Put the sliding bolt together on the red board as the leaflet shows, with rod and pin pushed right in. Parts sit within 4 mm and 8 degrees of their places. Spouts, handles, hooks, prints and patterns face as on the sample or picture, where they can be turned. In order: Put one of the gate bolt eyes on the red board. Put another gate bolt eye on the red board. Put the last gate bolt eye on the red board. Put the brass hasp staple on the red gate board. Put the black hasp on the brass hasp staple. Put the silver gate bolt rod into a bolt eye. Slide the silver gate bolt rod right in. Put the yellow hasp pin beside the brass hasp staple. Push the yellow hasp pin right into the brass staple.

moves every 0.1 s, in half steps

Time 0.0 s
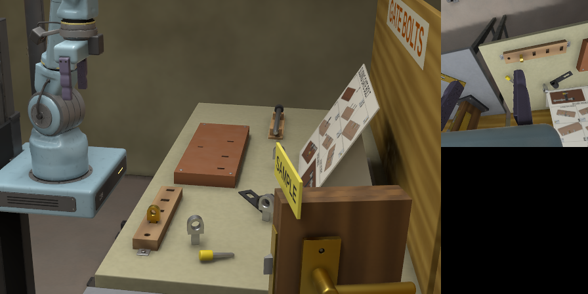C520 R433580543499600501513499599072e414520621

R500500500500500500472
R506506499500504500500
R517516496500508500500
R531532491500518500500
R547548489500528500500
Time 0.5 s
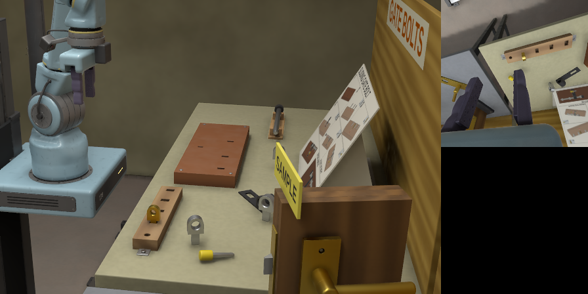C520 R438585541499600501523500597044e417521620

R558558486500534500500
R562562484500536500500
R564566483500536500500
R564566483500538500500
R563564485500538500500
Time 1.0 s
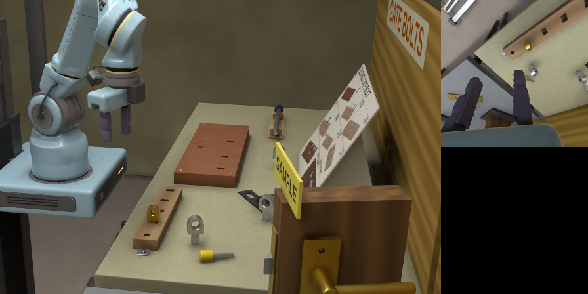C520 R455603537499600501555500583044e434528614

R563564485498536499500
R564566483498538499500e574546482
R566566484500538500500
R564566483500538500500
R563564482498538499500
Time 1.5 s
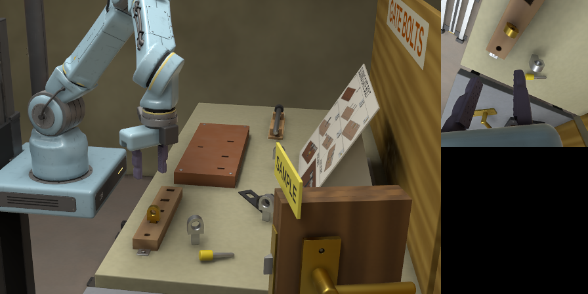C520 R473621533499600501581500558044e454541608

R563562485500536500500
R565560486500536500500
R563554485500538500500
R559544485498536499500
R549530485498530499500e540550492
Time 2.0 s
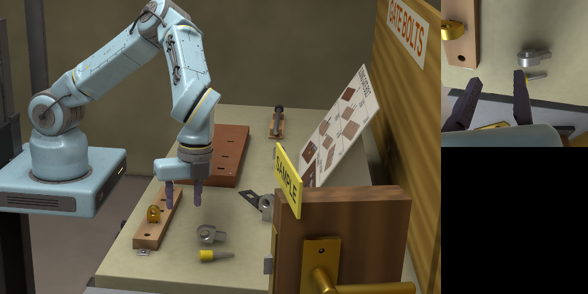C520 R489636529499600500596501527044e469557604

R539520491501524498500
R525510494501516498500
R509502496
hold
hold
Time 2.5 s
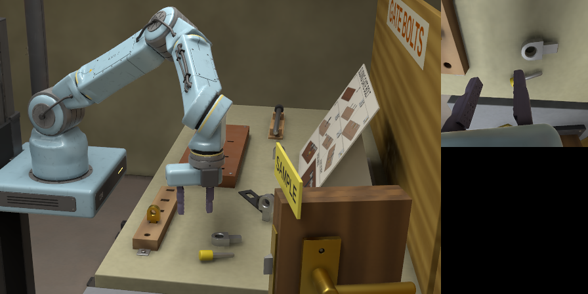C520 R494637527500600501598500518044e473563603

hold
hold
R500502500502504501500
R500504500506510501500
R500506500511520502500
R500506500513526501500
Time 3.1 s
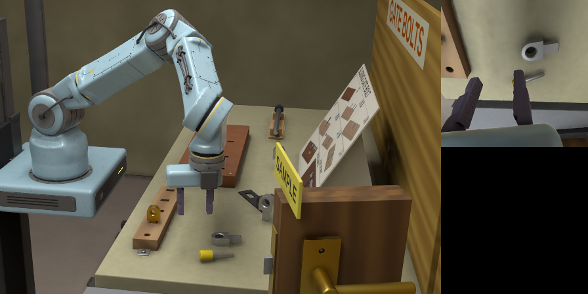C520 R494638527499600505600501510044e473564601

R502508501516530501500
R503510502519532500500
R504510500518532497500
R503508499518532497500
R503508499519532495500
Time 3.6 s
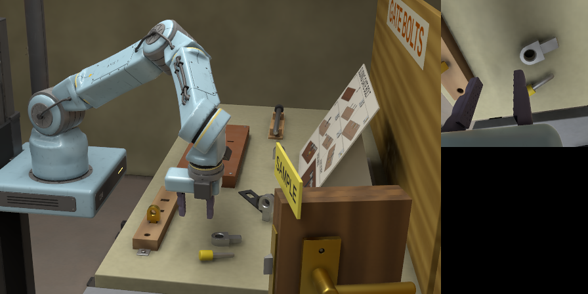C520 R495640528503598521598501480044e473569594

R504508500518532494500
R504506500516530493500
R504508500516530493500
R504510500517532492500e498514485
R506508499515532491500
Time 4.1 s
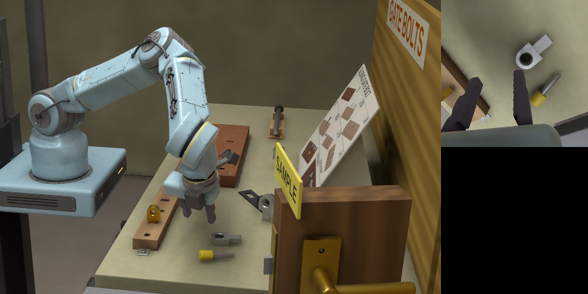C520 R496643528518593533587501452044e471572588

R506506499515532491500
R506506499515532488500
R506508499515532488500
R505508496513532487500
R505508496513532487500
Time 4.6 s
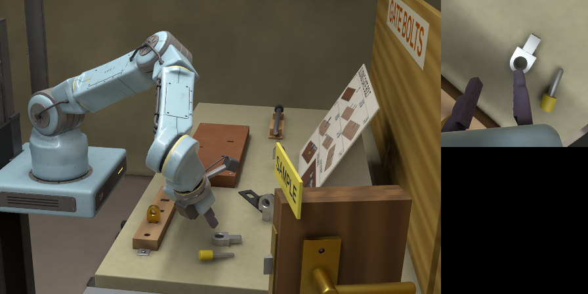C520 R497645527538585536568500427044e470574586

R507506497511532486500
R508506495509532485500
R508506495509532485500e507506504
R506506494509532485500e510508506
R506506494508532484500
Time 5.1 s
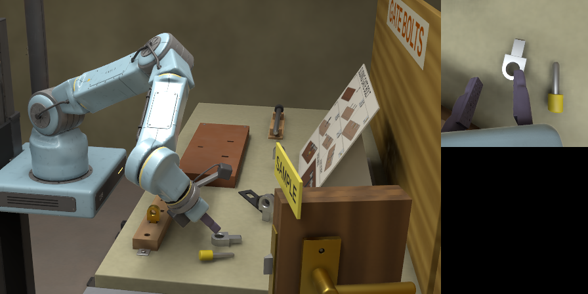C520 R499647526559575529543501410044e471575586

R506504494506532483500
R507502493505530484500
R505500491505530484500
R505500491503528483500
R503500495501522487500
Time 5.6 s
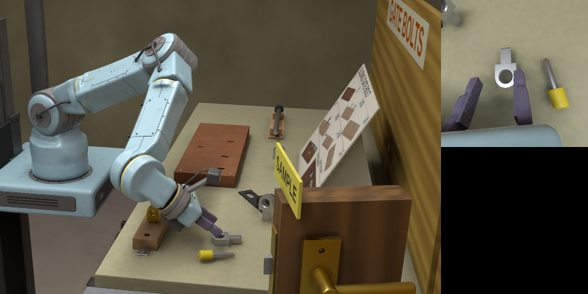C520 R501647524576563512516501401044e473575589

R502500497500514493500
R501500498499506497500
hold
hold
hold
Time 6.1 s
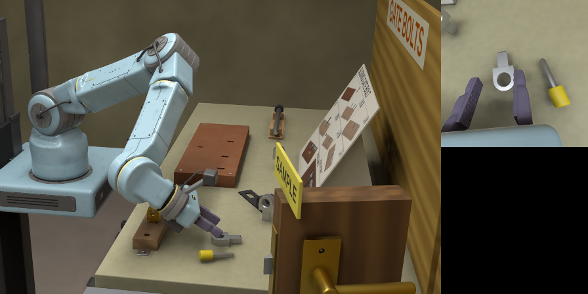C520 R501647523579561507509500400044e474575590

R507512500
R512524500500502500500
R512528503
R510522504501502498500
R507514504
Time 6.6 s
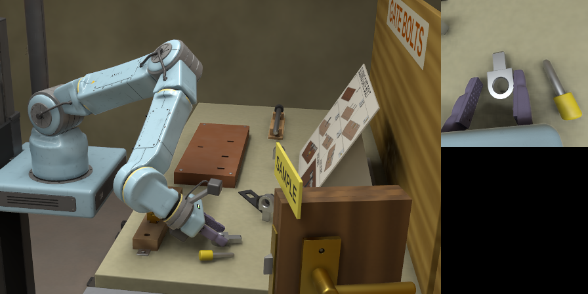C520 R504653524580560506508500400044e476579590

hold
R500500500
R500500500500500500460
R500500500500500500460e505506503
R500500500500500500460
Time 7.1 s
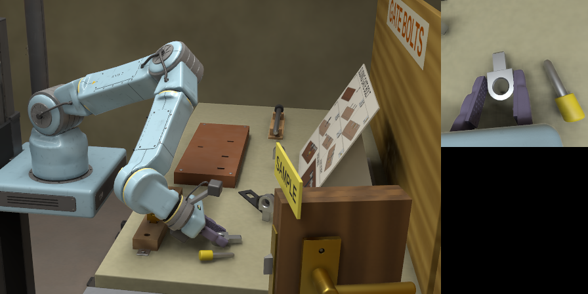C520 R504653524580560506508501400032e477580590

R500500500500500500465
hold
hold
R500498500
R500486500
R501472503501498503500
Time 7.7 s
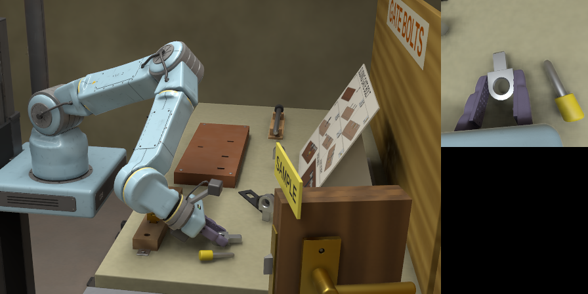C520 R504653524580560506508501400032e476579590

R502460520500494507500
R504456540498490511500
R503464563497484517500
R505478580497480524500
R504488589495478527500e514470579
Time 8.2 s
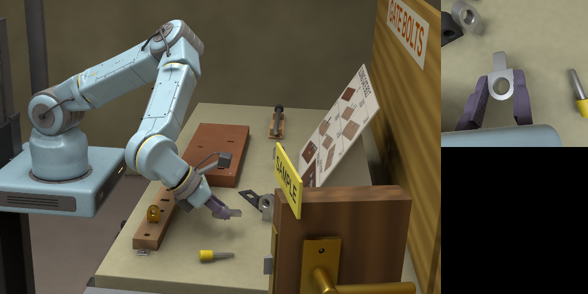C520 R505643537570570514519500402032e477568602

R504488592492476528500
R505490590492476528500
R504488592492474528500
R504488592490474527500
R504486589489476526500e502484595
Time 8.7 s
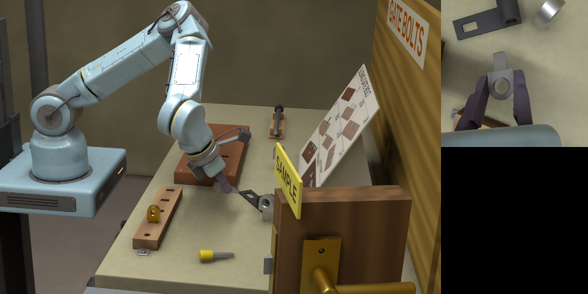C520 R506639562545587521541500409032e478561626

R504488592487476525500e502490600
R505490590487476525500
R504492589485476524500
R504492589484476523500
R505492588484476523500
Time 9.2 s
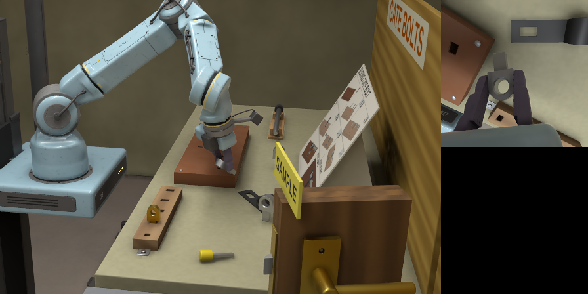C520 R507637586520597515561500421032e476558653

R504492585482476522500e484512598
R505494588480476521500
R505494590480476521500
R506492586480476518500
R507492584480476518500
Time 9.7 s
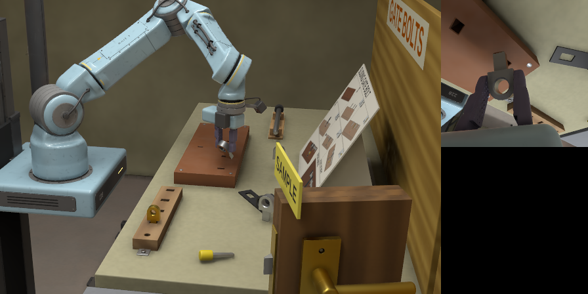C520 R508635608501600501576500435032e469562679

R506492589478476517500
R508492587476476516500e460534588
R506490586476476516500e459538585
R507490584475476513500
R509490585474476512500
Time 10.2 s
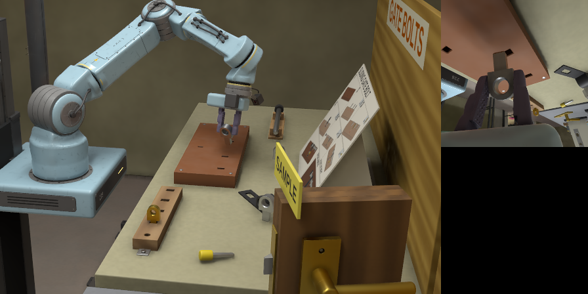C520 R510632633488596475590500456032e458570703

R509492585475476510500
R508498578475476510500
R506506570473476509500
R507518561474478508500
R507524549476480504500
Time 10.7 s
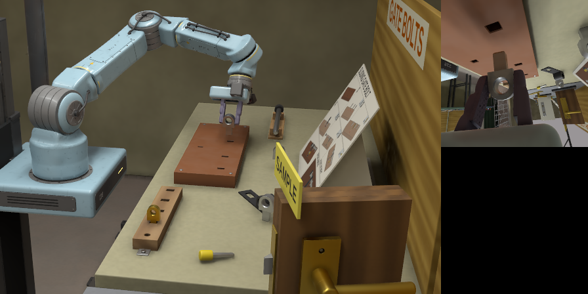C520 R512633654488585449597500477032e446582719

R506520532482484503500
R502514520489488503500
R500508507
hold
hold
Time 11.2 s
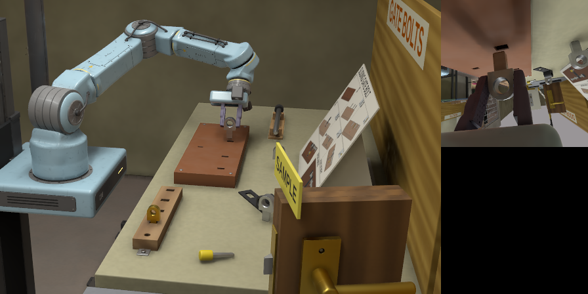C520 R513636659491580441599500486032e442588723

R500498500499500502500
hold
hold
R501504498
R504506498
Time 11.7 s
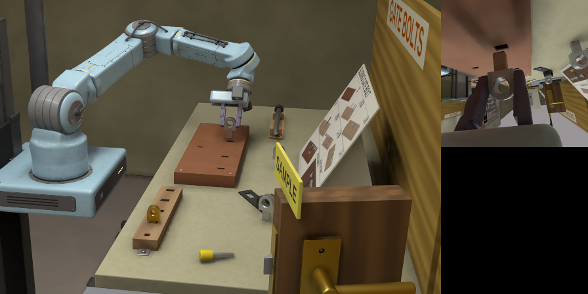C520 R513636659491580440599501486032e443588723

R504512498
R503516499
R501520498e504522505
R501524498e504524505
R500530500
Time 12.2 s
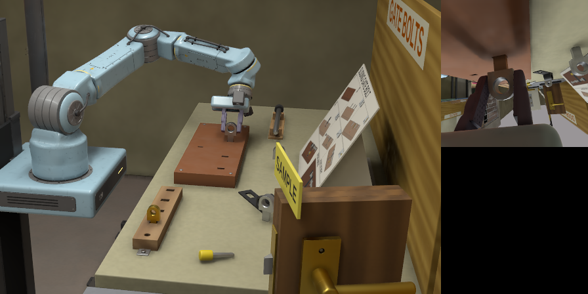C520 R513640658491579440599501486032e444592724

R500534500
R498532499
R498528499
hold
R500514500
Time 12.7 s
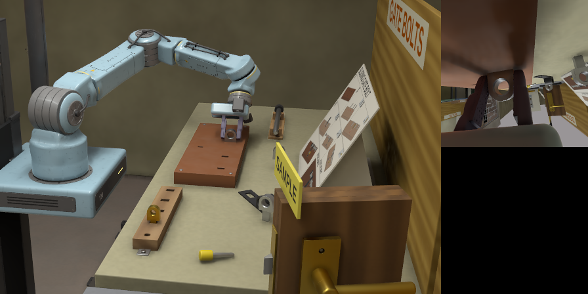C520 R513645658491579440599501486032e444595724

hold
hold
R500506500
R500502500500500500510
R500500500
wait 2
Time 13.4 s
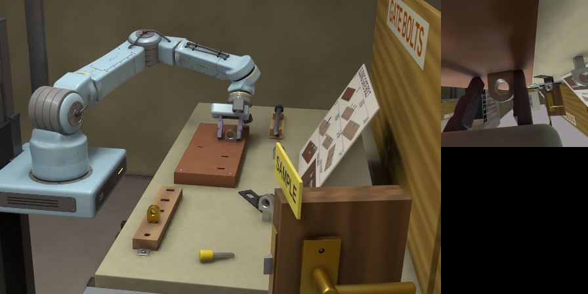C520 R513645658491579439599501486042e444595724

hold
R503498499
R506494499
R506482499
R503468499
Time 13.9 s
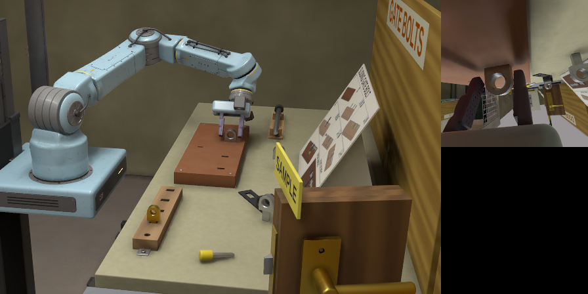C520 R514643658491579440599501486042e445593724

R503446499
R506430494503500499503
R518438483511500497500
R533462469520500498500
R549488455528498496500
